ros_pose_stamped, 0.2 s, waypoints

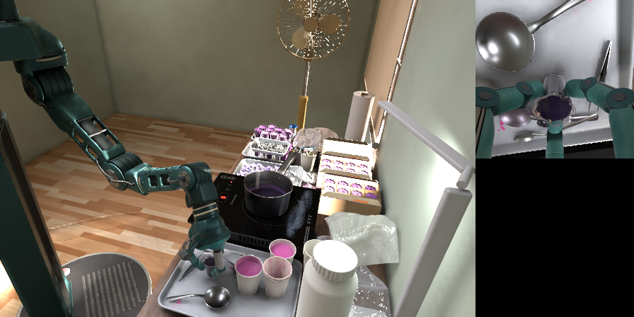R 356 -527 46, 1 0 -100, -5 100 0, 30, tips 0 -23 152, 19 11 153, -22 13 152. Camera 145 -1061 687, 41 77 -50, 89 -46 1
pose: {position: {x: 0.3560, y: -0.5269, z: 0.0458}, orientation: {x: -0.024, y: 1.000, z: 0.001, w: 0.003}}
gripper: {position: 0.0303}
thumb: {thumb_x: 0.0000, thumb_y: -0.0228, thumb_z: 0.1521}
index: {index_x: 0.0189, index_y: 0.0109, index_z: 0.1526}
middle: {middle_x: -0.0223, middle_y: 0.0129, middle_z: 0.1519}

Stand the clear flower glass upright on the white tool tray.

pose: {position: {x: 0.3562, y: -0.5269, z: 0.0444}, orientation: {x: -0.024, y: 1.000, z: 0.002, w: 0.003}}
gripper: {position: 0.0312}
thumb: {thumb_x: 0.0000, thumb_y: -0.0238, thumb_z: 0.1521}
index: {index_x: 0.0198, index_y: 0.0109, index_z: 0.1525}
middle: {middle_x: -0.0232, middle_y: 0.0128, middle_z: 0.1519}
